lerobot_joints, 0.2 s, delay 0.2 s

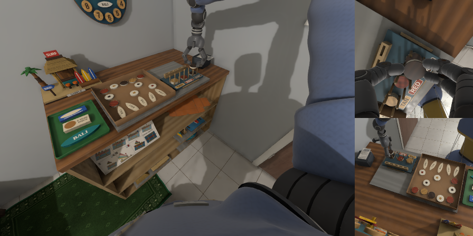R joints 127 28 -136 80 -70 36 -98, 903 -319 93, 1 0 -100, -59 -80 -1, 37, tips 0 -30 159, 15 26 159, -15 33 161. Torso joints 462. Base. Camera 133 -23 456, 65 -15 -74, -23 -97 0
{"j1.pos": 127.2, "j2.pos": 28.0, "j3.pos": -136.1, "j4.pos": 79.7, "j5.pos": -69.5, "j6.pos": 35.8, "j7.pos": -98.5, "grip.pos": 24, "thumb_x.pos": 0.0, "thumb_y.pos": -30.4, "thumb_z.pos": 158.7, "index_x.pos": 15.2, "index_y.pos": 26.1, "index_z.pos": 158.5, "middle_x.pos": -15.2, "middle_y.pos": 32.6, "middle_z.pos": 160.9, "t1.pos": 461.8, "forward.pos": 0.0, "left.pos": 0.0, "turn_left.pos": 0.0}

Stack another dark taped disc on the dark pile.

{"j1.pos": 125.1, "j2.pos": 29.0, "j3.pos": -134.8, "j4.pos": 80.3, "j5.pos": -69.2, "j6.pos": 33.5, "j7.pos": -97.9, "grip.pos": 15, "thumb_x.pos": 0.0, "thumb_y.pos": -25.3, "thumb_z.pos": 156.7, "index_x.pos": 15.2, "index_y.pos": 26.1, "index_z.pos": 158.6, "middle_x.pos": -15.2, "middle_y.pos": 24.3, "middle_z.pos": 158.1, "t1.pos": 460.5, "forward.pos": -0.1, "left.pos": 0.1, "turn_left.pos": 0.0}
